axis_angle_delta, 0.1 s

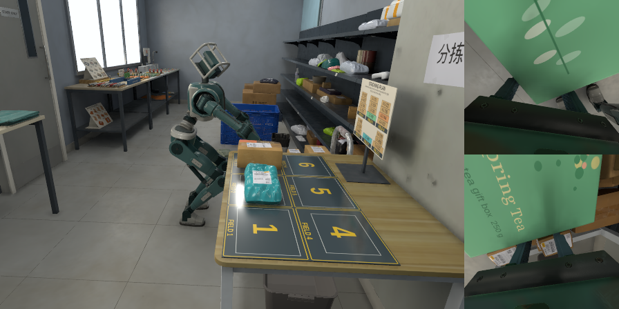R 535 -209 392, 18 -4 -98, 98 2 18, 43. L 441 59 379, -3 4 -100, -68 -73 -1, 77. Base. Camera 291 -2150 1307, -3 94 -34, 100 4 3

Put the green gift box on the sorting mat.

right position: -0.3 1.2 2.2; rotation: 0.92 0.05 0.38 1.0; gripper: 4.4
left position: 0.2 -1.1 2.4; rotation: -0.58 -0.38 -0.72 0.9; gripper: 7.1
base: 0.0 0.0 0.0
